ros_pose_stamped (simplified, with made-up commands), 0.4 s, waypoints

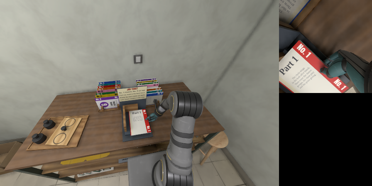R 414 19 41, 4 89 -45, -3 -45 -89, 0, tips 13 35 103, 18 48 106, 5 48 106. Base. Camera 22 144 695, 73 -13 -67, -17 -99 0
pose: {position: {x: 0.4142, y: 0.0190, z: 0.0411}, orientation: {x: -0.853, y: 0.024, z: -0.011, w: 0.522}}
gripper: {position: 0.0002}
thumb: {thumb_x: 0.0129, thumb_y: 0.0349, thumb_z: 0.1032}
index: {index_x: 0.0183, index_y: 0.0475, index_z: 0.1056}
middle: {middle_x: 0.0054, middle_y: 0.0478, middle_z: 0.1062}
base: {forward: 0.0000, left: 0.0000, turn_left: 0.000}

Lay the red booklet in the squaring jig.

pose: {position: {x: 0.4140, y: 0.0191, z: 0.0388}, orientation: {x: -0.855, y: 0.023, z: -0.012, w: 0.518}}
gripper: {position: 0.0000}
thumb: {thumb_x: 0.0127, thumb_y: 0.0339, thumb_z: 0.1032}
index: {index_x: 0.0181, index_y: 0.0488, index_z: 0.1057}
middle: {middle_x: 0.0044, middle_y: 0.0489, middle_z: 0.1063}
base: {forward: 0.0001, left: 0.0001, turn_left: 0.000}
